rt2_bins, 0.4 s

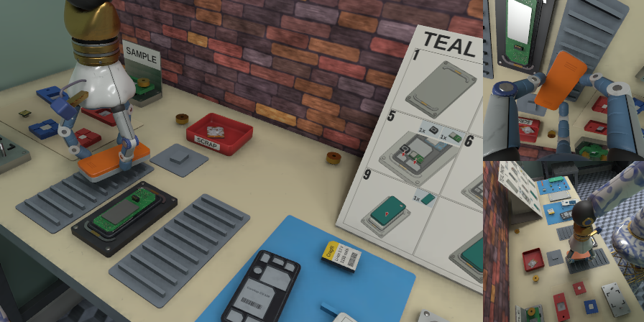R 464 83 51, 0 -1 -100, 17 98 -1, 60, tips 0 -40 147, 31 19 146, -32 19 146. Base. Camera 127 -359 407, 71 42 -57, 55 -83 7

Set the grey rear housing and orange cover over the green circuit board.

0 98 84 128 127 129 152 176 128 128 128 128 128 128 128 128 128 128 128 128
